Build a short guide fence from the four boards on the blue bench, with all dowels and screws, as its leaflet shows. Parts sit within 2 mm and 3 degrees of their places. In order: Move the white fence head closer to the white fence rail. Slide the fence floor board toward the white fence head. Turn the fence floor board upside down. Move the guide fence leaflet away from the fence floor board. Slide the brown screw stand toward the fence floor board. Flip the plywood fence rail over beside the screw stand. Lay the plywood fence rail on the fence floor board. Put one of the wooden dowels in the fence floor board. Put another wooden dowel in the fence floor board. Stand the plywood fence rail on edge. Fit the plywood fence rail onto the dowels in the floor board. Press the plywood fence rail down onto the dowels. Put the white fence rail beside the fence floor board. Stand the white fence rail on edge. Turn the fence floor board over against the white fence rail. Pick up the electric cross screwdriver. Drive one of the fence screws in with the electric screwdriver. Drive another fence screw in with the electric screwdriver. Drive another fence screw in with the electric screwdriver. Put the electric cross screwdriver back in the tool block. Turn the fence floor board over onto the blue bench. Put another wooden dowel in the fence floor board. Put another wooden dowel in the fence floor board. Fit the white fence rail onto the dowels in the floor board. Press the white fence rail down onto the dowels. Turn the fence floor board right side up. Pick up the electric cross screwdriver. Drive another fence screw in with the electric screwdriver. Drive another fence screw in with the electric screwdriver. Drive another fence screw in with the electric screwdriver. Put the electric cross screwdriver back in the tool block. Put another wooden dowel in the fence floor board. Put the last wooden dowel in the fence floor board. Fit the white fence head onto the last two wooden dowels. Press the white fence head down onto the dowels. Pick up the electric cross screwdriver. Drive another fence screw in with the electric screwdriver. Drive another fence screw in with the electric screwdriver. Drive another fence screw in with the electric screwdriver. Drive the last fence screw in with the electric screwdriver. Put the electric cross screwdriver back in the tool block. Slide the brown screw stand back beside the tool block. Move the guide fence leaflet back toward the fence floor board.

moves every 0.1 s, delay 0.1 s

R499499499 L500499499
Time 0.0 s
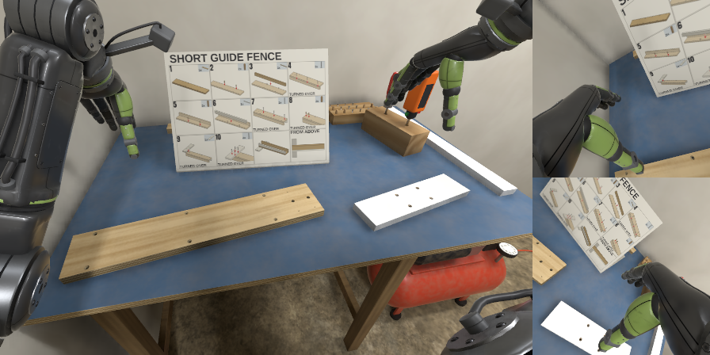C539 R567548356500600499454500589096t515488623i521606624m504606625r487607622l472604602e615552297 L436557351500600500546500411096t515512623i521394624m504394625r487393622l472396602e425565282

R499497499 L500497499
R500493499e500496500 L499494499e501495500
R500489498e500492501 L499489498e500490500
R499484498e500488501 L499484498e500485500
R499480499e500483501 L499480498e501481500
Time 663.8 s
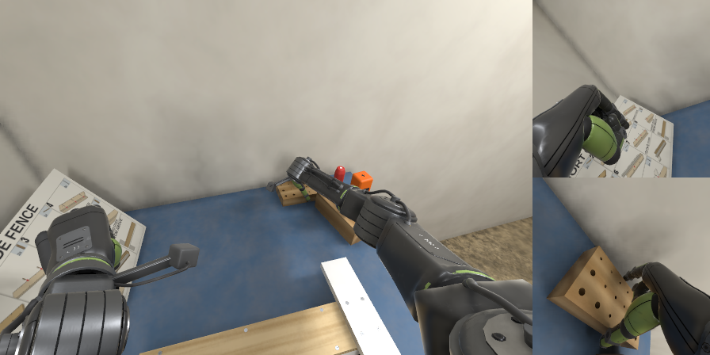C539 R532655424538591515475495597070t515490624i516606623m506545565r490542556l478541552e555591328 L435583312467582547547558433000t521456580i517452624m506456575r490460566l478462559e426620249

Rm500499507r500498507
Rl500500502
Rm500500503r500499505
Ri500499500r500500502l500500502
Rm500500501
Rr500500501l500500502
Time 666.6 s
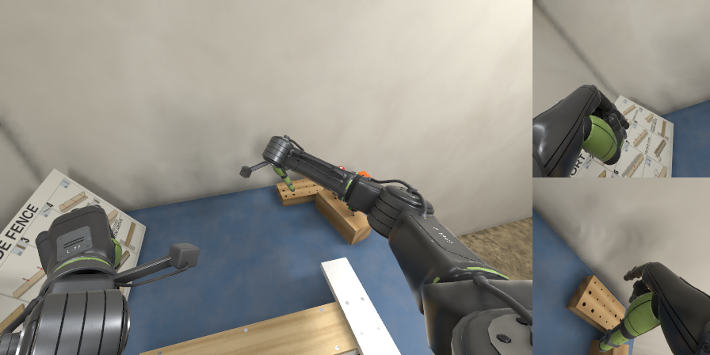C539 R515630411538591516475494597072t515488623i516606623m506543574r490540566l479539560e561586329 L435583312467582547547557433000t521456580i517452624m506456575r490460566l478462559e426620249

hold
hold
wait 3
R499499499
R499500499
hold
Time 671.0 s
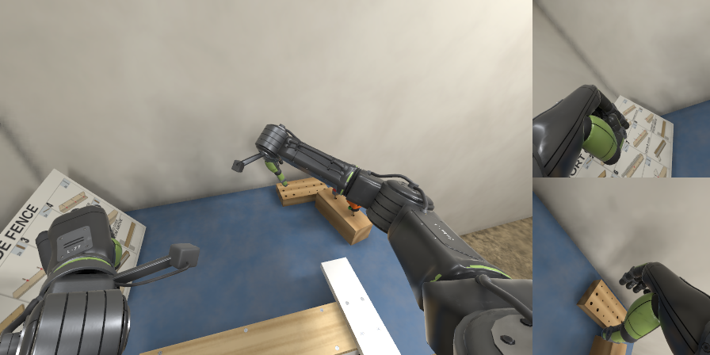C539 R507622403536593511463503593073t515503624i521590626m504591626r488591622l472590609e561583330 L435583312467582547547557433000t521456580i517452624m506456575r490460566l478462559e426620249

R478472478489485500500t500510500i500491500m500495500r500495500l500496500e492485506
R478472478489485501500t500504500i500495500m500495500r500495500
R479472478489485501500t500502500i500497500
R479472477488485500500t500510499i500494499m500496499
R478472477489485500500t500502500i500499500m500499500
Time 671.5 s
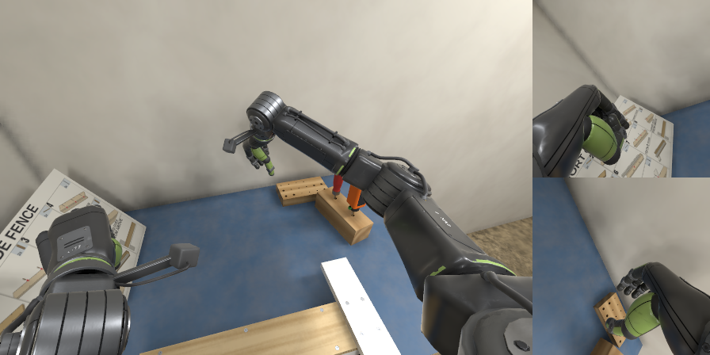C539 R496607392533594502439520576048t515515624i521578626m504578625r488579622l472580609e557576334 L435583312467582547547557433000t521456580i517452624m506456575r490460566l478462559e426620249

R478472478489485501500
R479472478489485501500
R478472478489485500500
R478472478489485500500t500499500
R478472478489486501500
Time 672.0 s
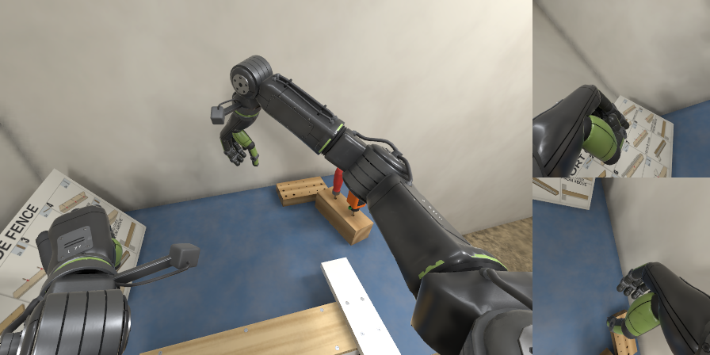C539 R484593380534594492420533550045t515518624i521576626m504577625r488578622l472580609e546568336 L435583312467582547547557433000t521456580i517452624m506456575r490460566l478462559e426620249

R480475479490487501500
R485480483492489500500
R490487489495493500500
R496493495
hold
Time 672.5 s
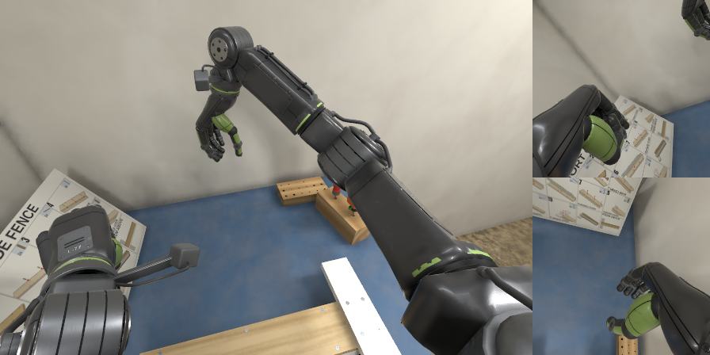C539 R476582371536592485412539527045t515517624i521577626m504577625r488578622l472580609e535560336 L435583312467582547547557433000t521456580i517452624m506456575r490460566l478462559e426620249

hold
R500500498
hold
hold
hold
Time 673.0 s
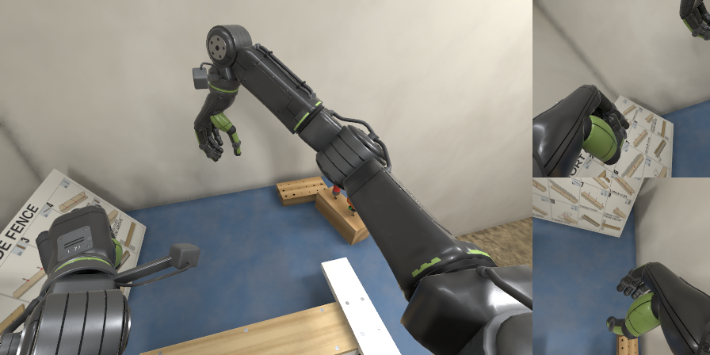C539 R475581370536592484411539526045t515517624i521577626m504577625r488578622l472580609e535560336 L435583312467582547547557433000t521456580i517452624m506456575r490460566l478462559e426620249

hold
R501499499
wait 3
B500500503
B500501511
B501502524
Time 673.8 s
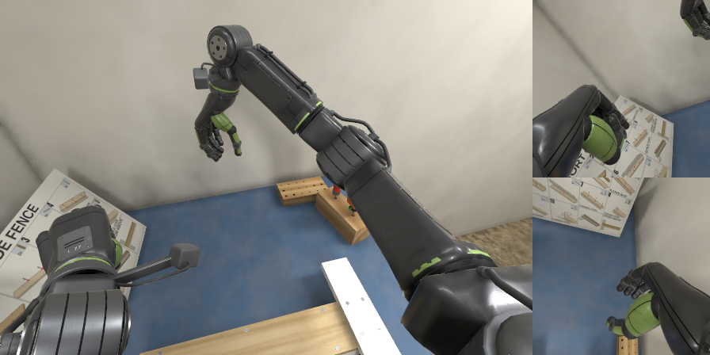C539 R475581371536592484411539526045t515517624i521577626m504577625r488578622l472580609e535560336 L435583312467582547547557433000t521456580i517452624m506456575r490460566l478462559e426620249

B501503538
B502504551
B502506561
B502506568
B502506572
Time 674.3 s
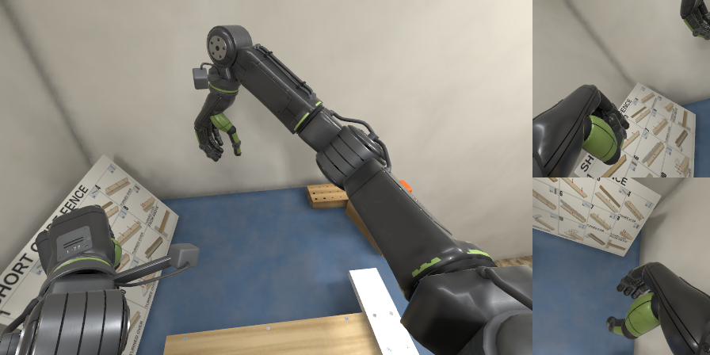C539 R475581370535592484411538526045t515517624i521577626m504577625r488578622l472580609e534560335 L435583312467582547547557433000t521456580i517452624m506456575r490460566l478462559e426620248

B502507575
B502507574
B502506571
B502505565
B501505557
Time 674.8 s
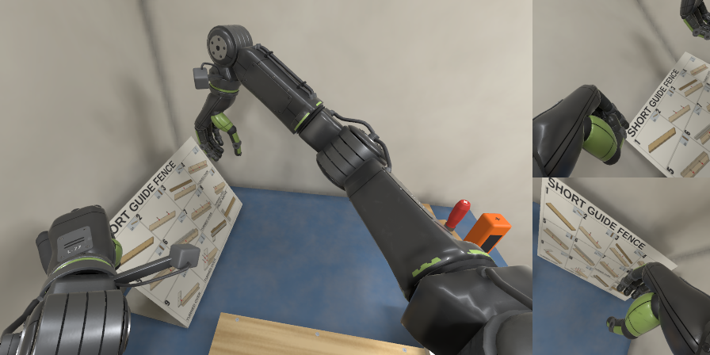C539 R475581370536592484411539526045t515517624i521577626m504577625r488578622l472580609e535560336 L435583312467582547547557433000t521456580i517452624m506456575r490460566l478462559e427620249

B501504546
B501503533
B501502520
hold
hold
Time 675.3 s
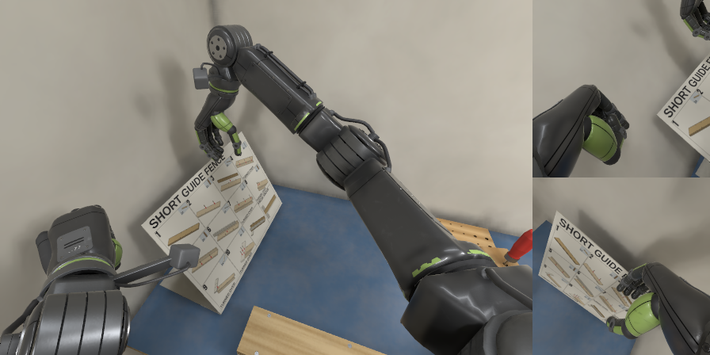C539 R475581371536592484411539526045t515517624i521577626m504577625r488578622l472580609e535560336 L435583312467582547547557433000t521456580i517452624m506456575r490460566l478462559e427620249

hold
hold
hold
hold
R481506502
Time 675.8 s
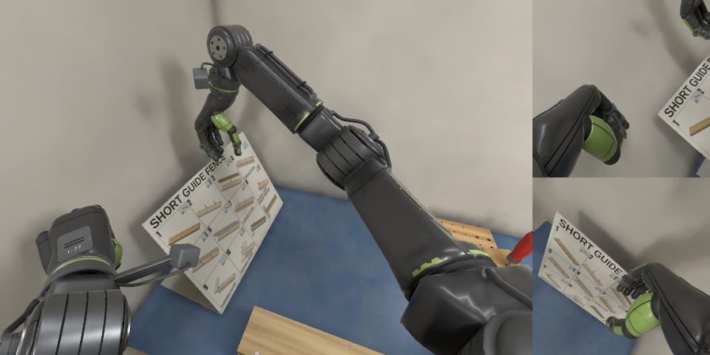C539 R475581371536592484411539526045t515517624i521577626m504577625r488578622l472580609e535560336 L435583312467582547547557433000t521456580i517452624m506456575r490460566l478462559e426620249

R464514506500499500500
R461518505
R468519504
R482520502
R495520500
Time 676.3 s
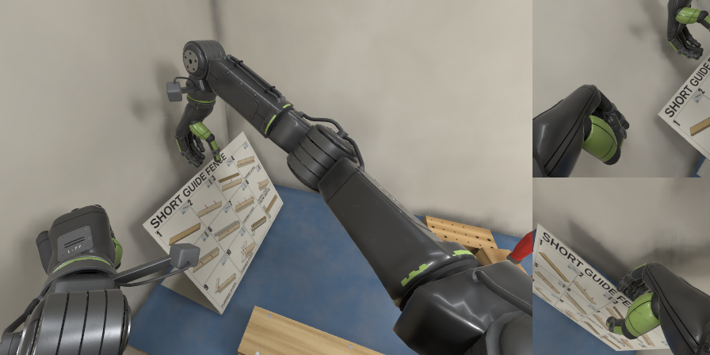C539 R461589373536592484411539525045t515517624i521577626m504577625r488578622l472580609e521558332 L435583312467582547547557433000t521456580i517452624m506456575r490460566l478462559e427620249

R501517499
R502514499
R501512498
R500511498
R499511499
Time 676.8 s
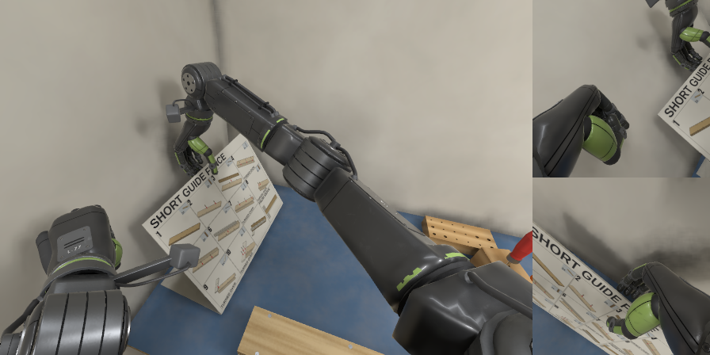C539 R459598373536592484411539525045t515517624i521577626m504577625r488578622l472580609e520563332 L435583312467582547547557433000t521456580i517452624m506456575r490460566l478462559e426620249

R500510499
hold
R501501498
hold
Rt500505500i500494500m500495500r500495500l500496500
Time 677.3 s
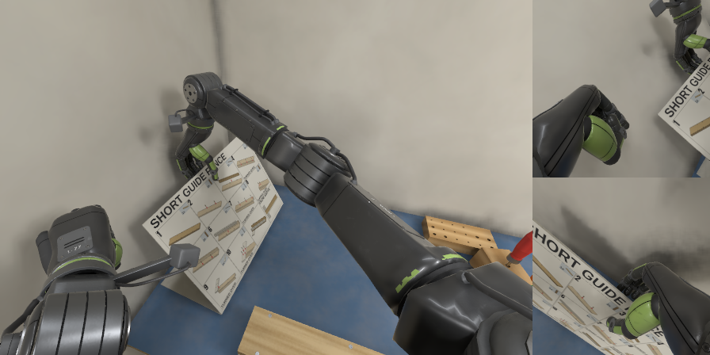C539 R459603373536592485411539525045t515517624i521577626m504577625r488578622l472580609e521566332 L435583312467582547547557433000t521456580i517452624m506456575r490460566l478462559e426620249

hold
Rm500495500r500495500l500496500
Rt500504500i500494500m500495500r500494500l500496500
Rt500504500i500494500m500495500r500494500l500496500
Rt500504500i500494500m500495500r500494500l500496500
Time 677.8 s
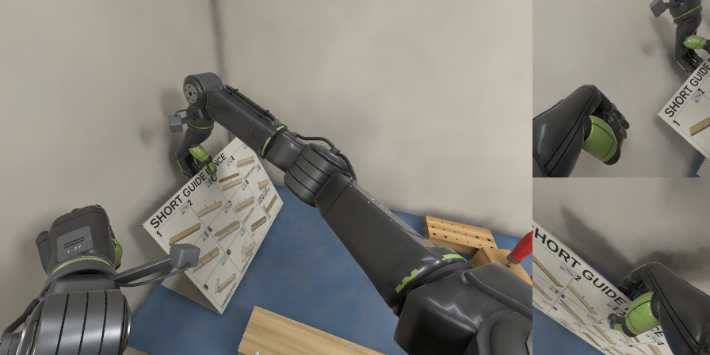C539 R459603373536592485411539525032t515523624i521569626m504571625r488571622l472574609e521566332 L435583312467582547547557433000t521456580i517452624m506456575r490460566l478462559e426620249

Rt500504500i500494500m500495500r500494500l500495500
Rt500504500i500494500m500495500r500494500l500495500
Rt500505500i500494500m500495500r500494500l500495500
Rt500505500i500494500m500495500r500494500l500494500
Rt500505500i500494500m500495500r500494500l500494500
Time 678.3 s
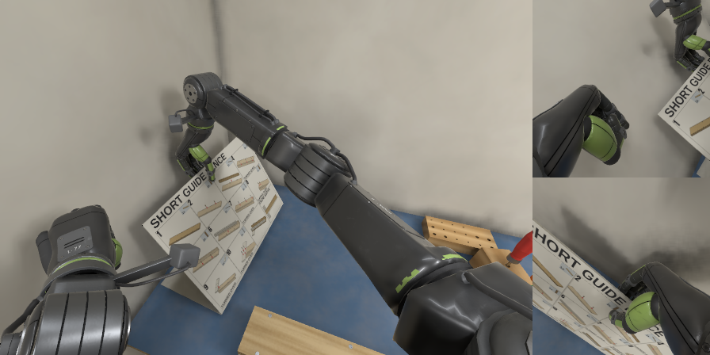C539 R459603373536592485411539525018t515529625i521560626m504563625r488561622l472567609e521566332 L435583312467582547547557433000t521456580i517452624m506456575r490460566l478462559e426620249

Rt500505500i500494500m500495500r500494500l500494500
Rt499505500i500493500m500494500r500494500l501494500
Rt499505500m500494500r500494500l501494500
Rt500505500i500498499m500494500l500494500
Rt500505500m500495500l500494500
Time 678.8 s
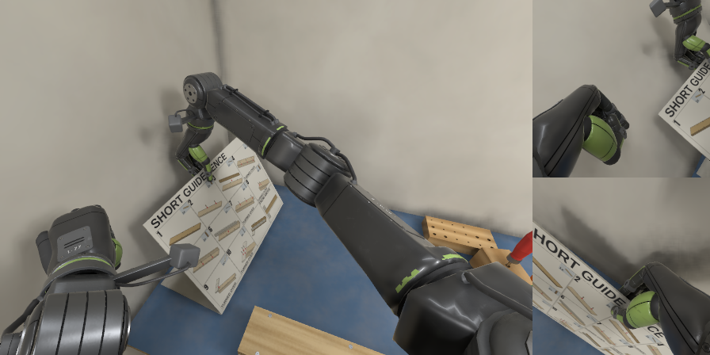C539 R459603373536592485411539525003t515536625i521553626m504554626r488552622l473558610e521566332 L435583312467582547547557433000t521456580i517452624m506456575r490460566l478462559e427620249

Rt501511496i500491497m500497498r500495499l500492500
Rt504532483i498477490m501492495
Rt508548465i497466481m501486490r501491496
Rt510551460i496464478m501486491r502491495
Ri495463477m501485491l501497498
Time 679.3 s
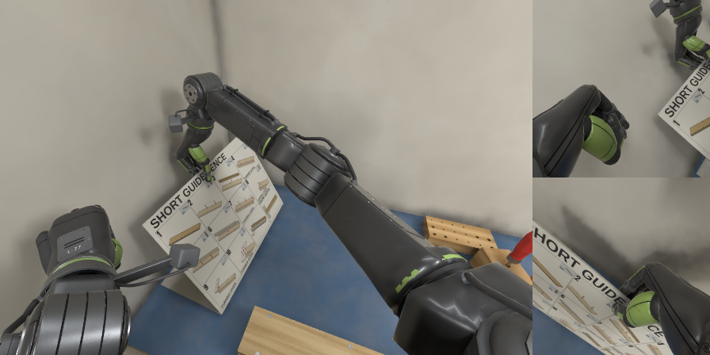C539 R459603373536592485411539525000t516540623i521552626m506551624r487549622l472549610e521566332 L435583312467582547547557433000t521456580i517452624m506456575r490460566l478462559e426620249

Rt509550461
Rm500485491
R500497499l502498499
hold
hold
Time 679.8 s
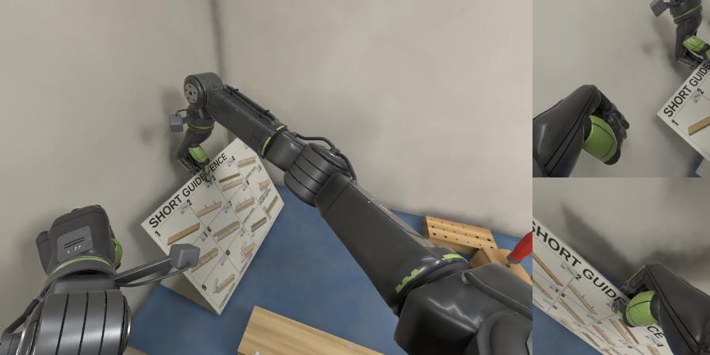C539 R459603373536592484411539524000t516540623i521552626m504550624r488549622l472548609e521566332 L435583312467582547547557433000t521456580i517452624m506456575r490460566l478462559e426620249

hold
R500492498
R501485498
R500482498
R500482498
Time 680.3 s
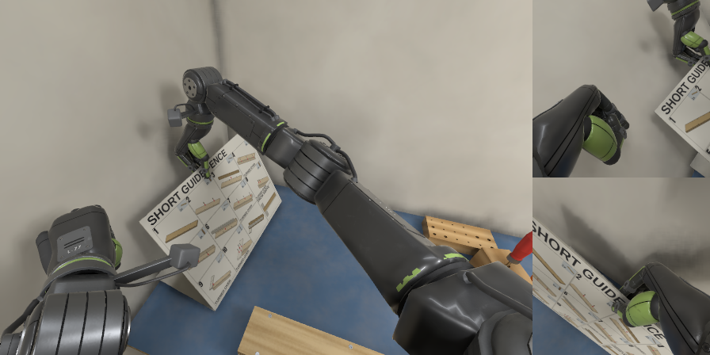C539 R459599373536592484411539525000t516540623i522552626m504550624r488548621l473547608e521564332 L435583312467582547547557433000t521456580i517452624m506456575r490460566l478462559e426620249

R500482498t508550461i495462476m501487492l499500500
R500483498
R500488498
hold
R501498498500500499500
